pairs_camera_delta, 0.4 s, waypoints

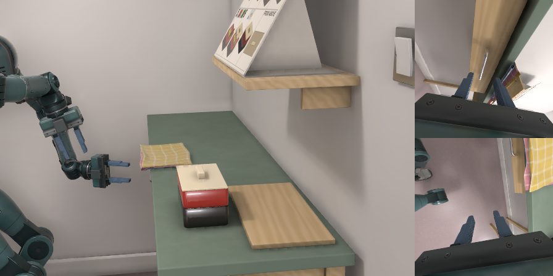R -380 39 1565, 32 89 32, 94 -35 3, 42. L -279 119 1868, 96 5 -27, -2 -97 -25, 45. Base. Camera 1281, -2 -97 -24

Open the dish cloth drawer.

R: rotation rx=-0.1 ry=+0.0 rz=+0.0 | L: position x=+31 y=+2 z=-10 grip=-3 | base forward=+0 left=+0 turn_left=+0.0
